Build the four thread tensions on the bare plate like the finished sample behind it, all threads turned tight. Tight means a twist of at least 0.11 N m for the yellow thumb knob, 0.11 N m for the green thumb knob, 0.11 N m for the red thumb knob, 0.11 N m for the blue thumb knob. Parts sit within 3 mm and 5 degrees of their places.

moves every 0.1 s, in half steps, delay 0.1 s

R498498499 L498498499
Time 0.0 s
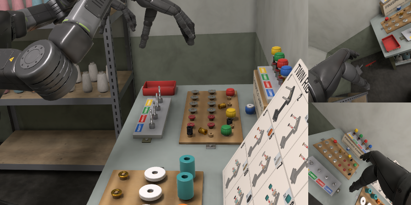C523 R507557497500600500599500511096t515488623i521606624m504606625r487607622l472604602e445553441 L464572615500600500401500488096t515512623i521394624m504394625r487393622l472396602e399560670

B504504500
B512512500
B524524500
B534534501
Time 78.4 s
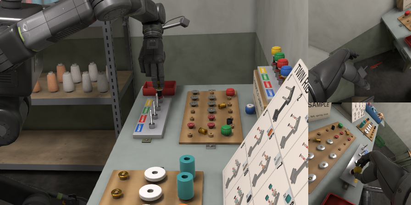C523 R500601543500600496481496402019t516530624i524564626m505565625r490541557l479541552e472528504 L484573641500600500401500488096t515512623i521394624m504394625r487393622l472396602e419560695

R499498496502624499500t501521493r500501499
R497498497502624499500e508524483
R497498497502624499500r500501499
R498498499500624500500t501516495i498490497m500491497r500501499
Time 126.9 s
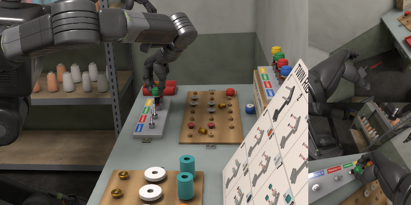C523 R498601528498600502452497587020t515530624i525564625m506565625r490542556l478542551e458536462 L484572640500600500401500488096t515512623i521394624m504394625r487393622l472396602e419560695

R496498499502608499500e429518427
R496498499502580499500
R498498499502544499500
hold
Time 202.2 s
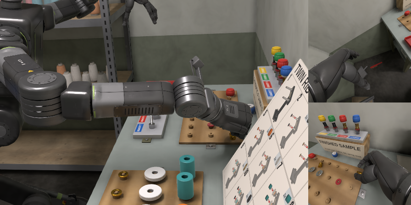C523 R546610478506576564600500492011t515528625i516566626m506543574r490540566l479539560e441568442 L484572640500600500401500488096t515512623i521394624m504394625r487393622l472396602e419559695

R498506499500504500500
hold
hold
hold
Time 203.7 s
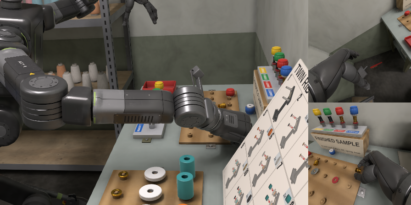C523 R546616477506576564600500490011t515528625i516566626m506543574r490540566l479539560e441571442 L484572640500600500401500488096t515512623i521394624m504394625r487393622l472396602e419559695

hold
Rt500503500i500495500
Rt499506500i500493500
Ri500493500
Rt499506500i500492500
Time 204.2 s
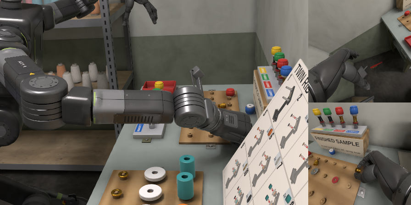C523 R546616477506576564600500490006t516531625i516562626m506543574r490540566l479539560e441571442 L484572640500600500401500488096t515512623i521394624m504394625r487393622l472396602e419559695

Rt499506499i501492499
Rt500505499i501494498
Rt500507498i501492497m500500497r500500497l500500498
R498492501i501493497l501500497
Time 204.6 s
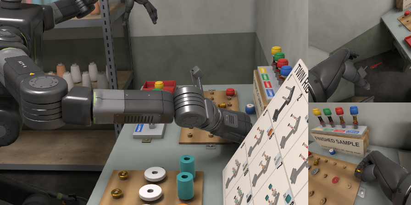C523 R546616477506576564600500490003t516533625i516559626m506543574r490540566l479539560e441571442 L484572640500600500401500488096t515512623i521394624m504394625r487393622l472396602e419559695

R499486502496500499500m500500497r500500497
R498480507476502503500t500505498i501494498m500500497r500500497l501501497
R496482509454502505500i501495498m500500497
R499482511435502506500m500500497r500501498
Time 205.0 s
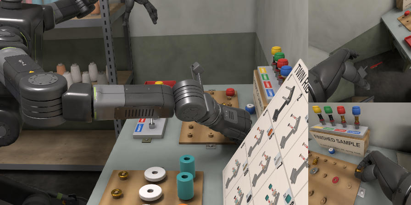C523 R545614478505582557599501490003t515533625i516558626m506544570r490540562l479540556e441569442 L484572640500600500401500488096t515512623i521394624m504394625r487393622l472396602e419559695

R500488513427502507500l500500499
R501490512423502508500
R501492512423502508500
R501492512424502510500t501506498
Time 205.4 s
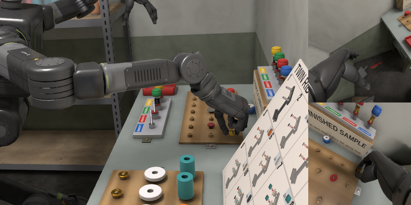C523 R545613478501599513599500488004t515533624i516559626m506544568r490541561l479540555e446561445 L484572640500600500401500488096t515512623i521394624m504394625r487393622l472396602e419559695

R501494512422502510500t501507498i501494498m500500499r500500499
R501496512422502510500l500501499
R500500513422502510500
R500502513422502510500m500500499r499501499
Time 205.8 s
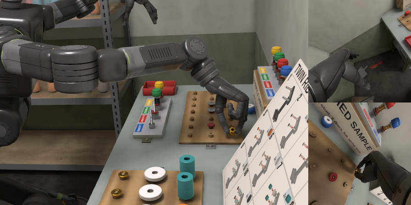C523 R546613478495593463599500487003t516533624i516559625m506544567r490541560l479540554e456557454 L484572640500600500401500488096t515512623i521394624m504394625r487393622l472396602e419559695

R499502511426502509500
R500498515442502509500
R500498515462500505500t500505499i500495499
R499500511480500504500
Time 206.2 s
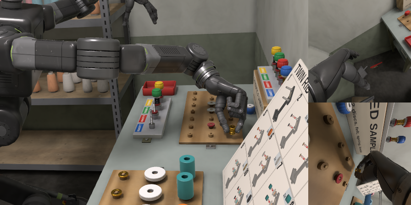C523 R546612480489568427599500485003t516533624i516559625m506544567r490542559l478541554e467557468 L484573640500600500401500488096t515512623i521394624m504394625r487393622l472396602e419559695

R497504503t501505499m500500501r500500501l501499501
R498502499
hold
hold
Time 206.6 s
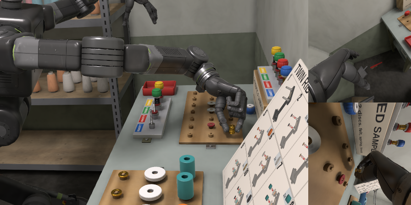C523 R546612480489563423599500486004t516533624i516559626m506544567r490542560l479540554e469557472 L484572640500600500401500488096t515512623i521394624m504394625r487393622l472396602e419559695

hold
hold
hold
R498500499
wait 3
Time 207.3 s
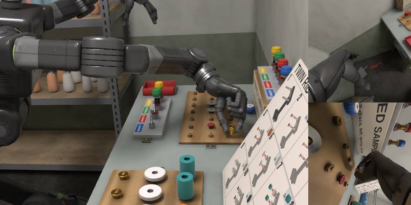C523 R546613480489563423599500486004t516533624i516559626m506544568r490542560l479540555e469557472 L484572640500600500401500488096t515512623i521394624m504394625r487393622l472396602e419559695

R499504498501500498500
R499510498501500496500
R499516498501500496500
R499516498
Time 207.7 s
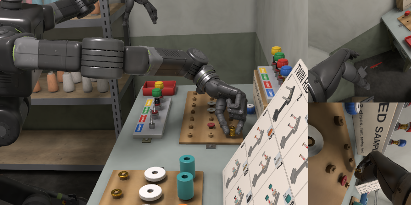C523 R546614480490564424599498486004t516533624i516559626m506544568r490542560l479540555e469558472 L484572640500600500401500488096t515512623i521394624m504394625r487393622l472396602e419559695

R499510498
R500506500
R498502501
hold
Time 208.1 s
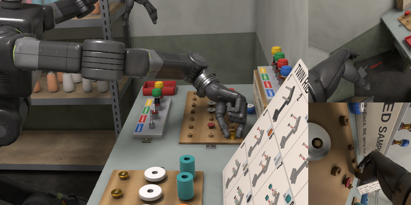C523 R546616480490564424599498485004t515533624i516559626m506544568r490542560l479540555e469559472 L484572640500600500401500488096t515512623i521394624m504394625r487393622l472396602e419559695

hold
Rt501502499i500497499
Rt501500500i500499500
Rt500499500i500501500
Rt500498500i500502500
Rt501497500i500503500
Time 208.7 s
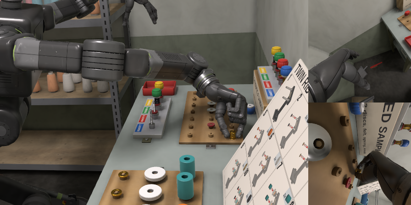C523 R546616480490564424599498486005t515532624i515560626m506544568r490542560l479540555e469559472 L484573640500600500401500488096t515512623i521394624m504394625r487393622l472396602e419559695

Rt501497500i500503500
Rt501492500i499510499m500500502r500500502l500500502
Rt501492500i499511499
Rt501492500i499510499m500500502l500500503
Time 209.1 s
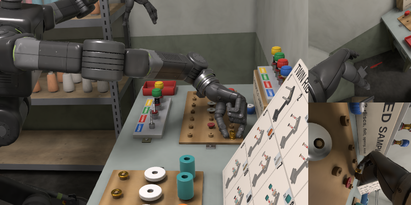C523 R546616480490564424599498486009t514529624i515562626m506544568r490542561l479540555e469559472 L484572640500600500401500488096t515512623i521394624m504394625r487393622l472396602e419559695

Rt502494500i500502500m500500502r500500502
Ri500498501m500500502r500500502
Ri500496501m500500502r500500502l500500502
Rt503498501m500500502r500500502
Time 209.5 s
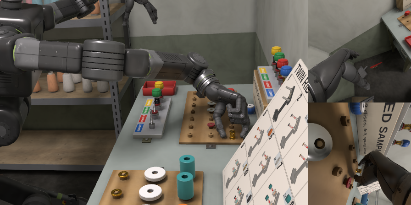C523 R546617480490564424599498486020t514522624i515571625m506544571r490541563l478540558e469559472 L484572640500600500401500488096t515512623i521394624m504394625r487393622l472396602e419559695

Rt502499501m500500503r500499502l501499502
Rt501503501
R498498499t501503500i500496499l501499500
R498488499t502506499i501494498m500500498r500500497l500500497
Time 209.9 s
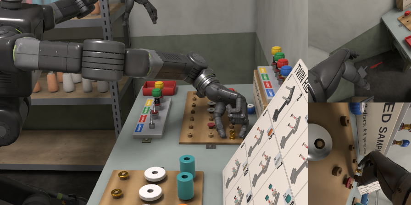C523 R546617480490564424599498486018t514523624i515568626m507544574r490541566l479539560e469559472 L484572640500600500401500488096t515512623i521394624m504394625r487393622l472396602e419559695

R499474498t501504500i500501500m500500501r500499500l500500499
R499450498t501502500i500503500m500500501r500500501
R498428499l500500502
R498410499t500499500i500501500l500500501
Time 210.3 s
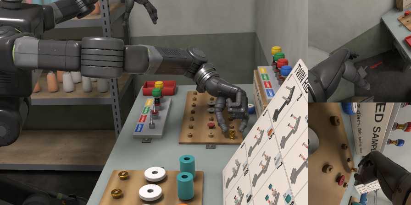C523 R546611480490564424599498486014t515527624i515567625m507544574r490540566l479539559e469557471 L484572640500600500401500488096t515512623i521394624m504394625r487393622l472396602e419559695

R498402501
R498408501
R498424501
R498446499
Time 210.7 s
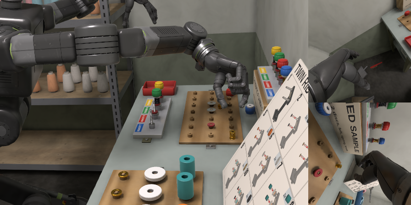C523 R546593480490564424599498486015t515526624i515568625m507544575r490540566l478539560e467549470 L484572640500600500401500488096t515512623i521394624m504394625r487393622l472396602e419559695

R498464499
R498480499
hold
R500496500
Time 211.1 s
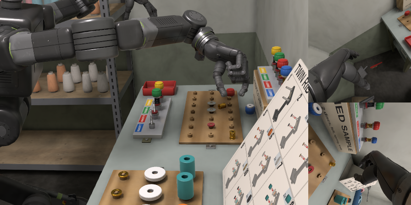C523 R546587480490564424599498486015t515526624i515568625m507544575r490540566l478539560e466546469 L484572640500600500401500488096t515512623i521394624m504394625r487393622l472396602e419559695

hold
R498498501
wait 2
Rt500499501i500502501
Rt500491502i500508502m499500508
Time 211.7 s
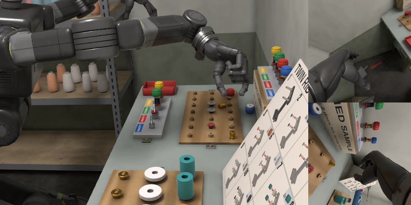C523 R546587480490564424599498486015t515526624i515568625m507544575r490540566l478539560e466546470 L484572640500600500401500488096t515512623i521394624m504394625r487393622l472396602e419559695

Rt500479502i502520502m498512532
Rt500472500i506530500m497537548
Rt500473498i507528498m500554541
Ri506516498m501547520
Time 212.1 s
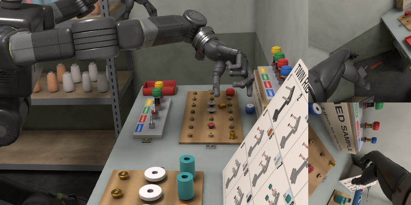C523 R546587480490564424599498486060t515503626i519593627m504563616r490540566l478539560e466546470 L484572640500600500401500488096t515512623i521394624m504394625r487393622l472396602e419559695

Rt500489497i504508497
Rm501515499
Ri501503499
R498496499t500506501i500495501m501498500
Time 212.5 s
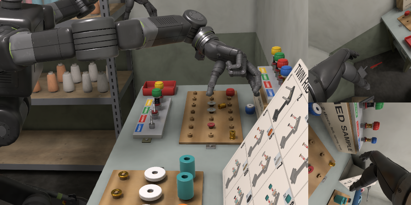C523 R546587480490564424599498486096t515489623i524605624m506603626r490540566l478539560e466546470 L484572640500600500401500488096t515512623i521394624m504394625r487393622l472396602e419559695

R498486499t500512501i500488501m501488500
R498472499t500516501i500485501m500488500
R498444501t500513500i500488500m500489500
R498426501504500499500t500513500i500488500m500488500
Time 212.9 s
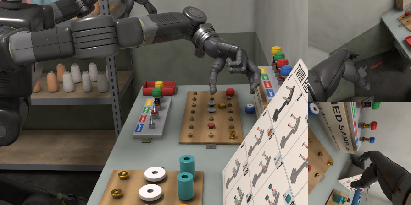C523 R546584480490564424599498486076t515502624i524592625m506594625r490540566l478539560e466545470 L484572640500600500401500488096t515512623i521394624m504394625r487393622l472396602e419559695

R497464497526500495500t500514500i500488500m500488500
R495530489550498492500t500514500i500488500m500488500
R493580483568498491500t500512500i500488500m500488500
R494592481578498488500t500509500i500488500m500488500
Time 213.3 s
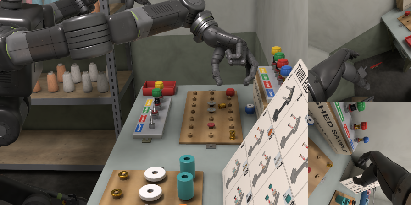C523 R546582480493579438599498486046t515517624i524578625m506579625r490540566l478539560e463543466 L484573641500600500401500488096t515512623i521394624m504394625r487393622l472396602e419559695

R494590485578498488500t500505500i500496500
R494588485573498487500i500498499m500498499r500500499l500500499
R495576489559498489500t500499500i500498500m500498500r500499500l501500500
R495562491541500492500t500503500i500496500m500497500
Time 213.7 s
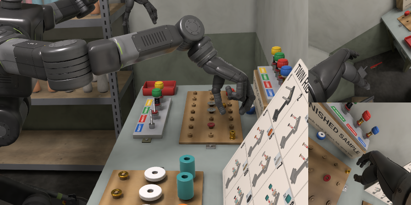C523 R545601479501599484599497486031t515524624i524570625m506570625r490540566l478539559e453554451 L484572640500600500401500488096t515512623i521394624m504394625r487393622l472396602e419559695

R497540497524500495500t500502499i499500500m500498500r500500499
R498524499512500499500t500501500i500499500m500499500r500501500
R498508501506500498500t500501500m500499500
Rt500505499i500497499m500497499r500500499l500500499
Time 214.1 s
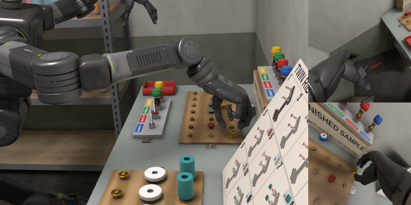C523 R545609478503600499599497485028t515525624i523568625m506568625r490540566l479539559e448559447 L484572640500600500401500488096t515512623i521394624m504394625r487393622l472396602e419559695

Rt500501500i500499500m500499500r500499500l499500500
R498496501t500501500m500499500r500499500l499500500
Rt500503500i500499500m500499500r500500498l500500499
Rt500499500i500501500m500501500r500501500l501500500
R498498501t500503500i500498500m500498500r500501499l501500499
R498506501t500498501i500500501m500501501r500500502l500500501
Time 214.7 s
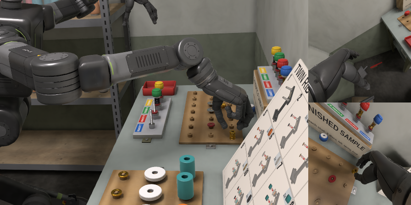C523 R545609478504600500599496485023t515528624i524567625m506566625r490540565l479539559e448559446 L484572640500600500401500488096t515512623i521394624m504394625r487393622l472396602e419559695

R498516501r500500501l500500501
R498524501m500501500
R498526501
R498522501
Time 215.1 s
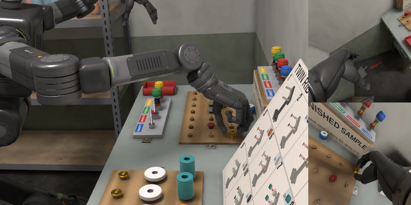C523 R545612478504600500599496485024t515527625i524566626m506566625r490540566l479539560e448560446 L484572640500600500401500488096t515512623i521394624m504394625r487393622l472396602e419559695

R498512501
R498502501
hold
hold
hold
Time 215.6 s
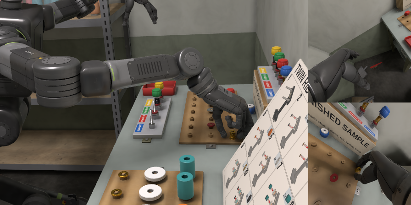C523 R545615478504600500599496485024t515527625i524566626m506566625r490540566l479539560e448561447 L484572640500600500401500488096t515512623i521394624m504394625r487393622l472396602e419559695

Rt500506500i500494500m500495500
hold
Rt500506500i500493500m500495500
Rt500506500i500493500m500495500
Rt500505500i500493500m500495500
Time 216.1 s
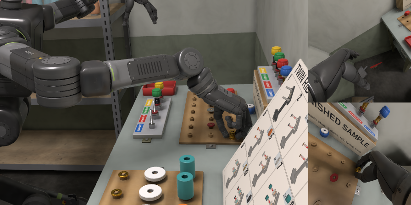C523 R545615478504600500599496485014t515532625i524561626m506562625r490540566l479539560e448561447 L484572640500600500401500488096t515512623i521394624m504394625r487393622l472396602e419559695

Rt500506499i500493499m500495500
Rt500504498i499496498m500499499
R498496501t501510497i499495498m500497498r500500498l500500498
R496488501t502516495i498494497m500495497r500500497l501500497
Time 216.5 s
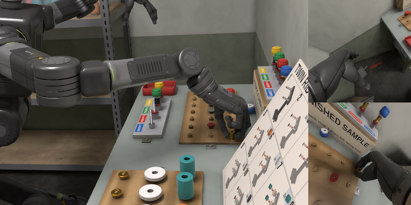C523 R545615478504600500599496485008t515534625i524556626m506558626r490540566l479539560e448561447 L484572640500600500401500488096t515512623i521394624m504394625r487393622l472396602e419559695

R490480507t503516494i498493497m499494497
R469474522t502516495i498491497m499493497r500500497l501501497e486484489
R444472537t502515495r500500497
R420470553t502514495l500500498
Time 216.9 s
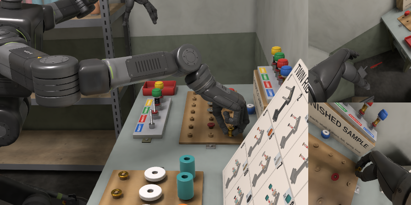C523 R543613480504600500599496485006t515537624i524557626m506559625r490540563l479539557e447560446 L484572640500600500401500488096t515512623i521394624m504394625r487393622l472396602e419559695

R406468565r500500497l500500498
R401466568
R402466570r500501497l500501498
R398468571
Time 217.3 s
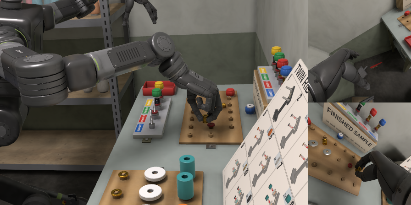C523 R527607491504600499599496485006t515537624i524556626m506558625r490540559l479540554e441558441 L484572640500600500401500488096t515512623i521394624m504394625r487393622l472396602e419559695

R398468571
R403470568r499501498l500501498
R408470562
R423476552
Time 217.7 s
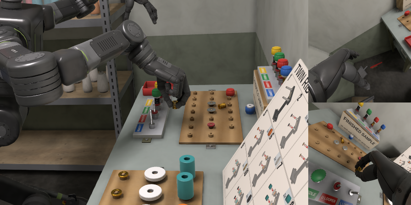C523 R508601504505600499599495485006t515537624i524556626m506558625r490541557l479541552e439557440 L484572640500600500401500488096t515512623i521394624m504394625r487393622l472396602e419559695

R441480540r500502499e514484511
R464490527
R481496514
R491502505
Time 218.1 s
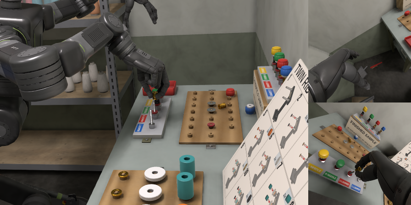C523 R496597512504600499599496485006t515537624i524556626m506558625r490543556l478541551e441554442 L484572640500600500401500488096t515512623i521394624m504394625r487393622l472396602e419559695

hold
hold
hold
R498500501502498499500
R498502501506498498500
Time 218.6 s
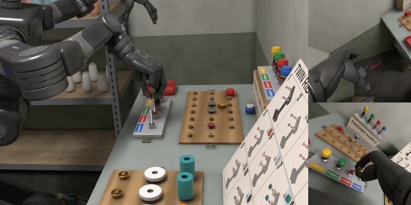C523 R495598513504600500599496485006t515537624i524556626m506558625r490543556l478541551e442554442 L484572640500600500401500488096t515512623i521394624m504394625r487393622l472396602e419559695

R498506501510500497500
R498506501510500497500
R498508501t503514495i497490496
R498510501
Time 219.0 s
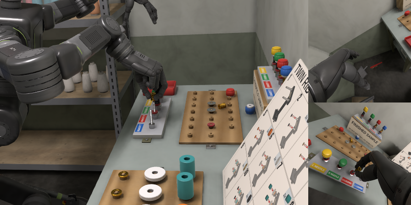C523 R495599513505600505599496486006t515537624i524556626m506558625r490543556l478541551e439555440 L484572640500600500401500488096t515512623i521394624m504394625r487393622l472396602e419559695

R500520500
R498530501
R498534499
R498530499
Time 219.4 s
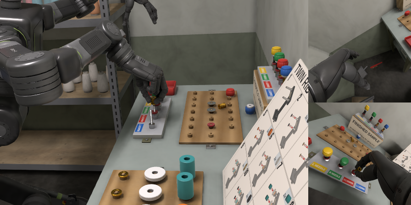C523 R495603513505600505599496486006t515536624i524556626m506558625r490543556l478541551e439557440 L484572640500600500401500488096t515512623i521394624m504394625r487393622l472396602e419559695

R498520499
R498510501
R498502501
hold
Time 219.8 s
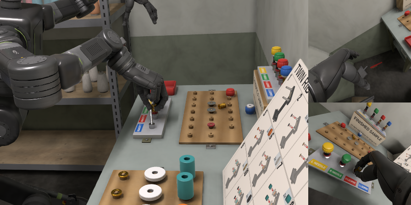C523 R495608513505600505599496486006t515536624i524556626m506558625r490543556l478541551e439559440 L484572640500600500401500488096t515512623i521394624m504394625r487393622l472396602e419559695

hold
hold
Rt501507498i499495498m500497499
Rt500499500i500499500m500499500
Ri500501500m500501500
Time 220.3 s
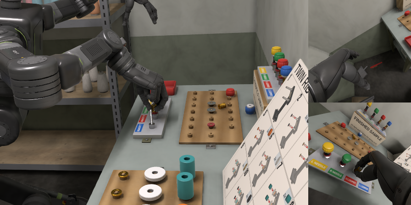C523 R495608513505600505599496486006t515536624i524556626m506558625r490543556l478541551e439559440 L484572640500600500401500488096t515512623i521394624m504394625r487393622l472396602e419559695

R498498501500498500500t500499500i500502500m500502500
Rt500498500i499502500m500503500
R498496499t500497500i500503500m500503500
R499486498500502500500t500492500i500511499m500509500r500498504l500500502
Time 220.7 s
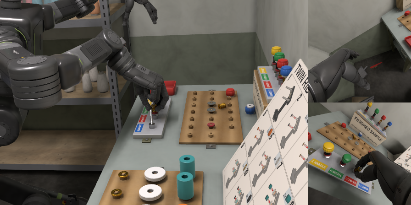C523 R495608513505600505599496487011t515533624i524559626m506561625r490543556l478541551e439559440 L484572640500600500401500488096t515512623i521394624m504394625r487393622l472396602e419559695

R502474501t500488500i500515499m500513500l500499503
R520462513i500512499m501510500r500498507l501498506
R541458526i500506500r500500504
R571470542498500499500r500500504l500500503
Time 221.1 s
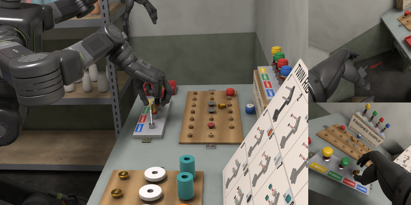C523 R498603515505600505599496486035t514522625i524572625m506572625r490541561l479540555e440558441 L484572640500600500401500488096t515512623i521394624m504394625r487393622l472396602e419559695

R590488553r500500502l500500502e579488564
R601500560496500501500r500500502l500500502e581486572
R601504560t501500500r500500502
R601504562498500499500
